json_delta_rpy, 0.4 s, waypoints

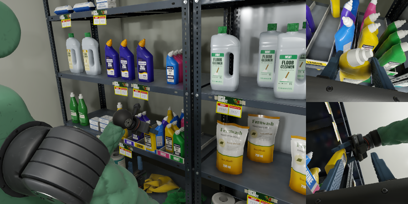R 727 -7 -2, 0 -1 100, -97 26 0, 55. L 797 -72 144, 79 -25 -56, -31 -95 0, 55. Base. Camera -236 -583 642, 86 41 -29, 41 -91 -6

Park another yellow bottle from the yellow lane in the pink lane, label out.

{"right": {"position": {"x": -0.2, "y": -0.2, "z": 0.1}}, "left": {"position": {"x": 52.1, "y": -55.3, "z": -16.3}, "rotation": {"roll": -0.2, "pitch": -0.8, "yaw": 0.0}, "grip": 0.41}, "base": {"forward": -0.1, "left": 0.0, "turn_left": 0.0}}
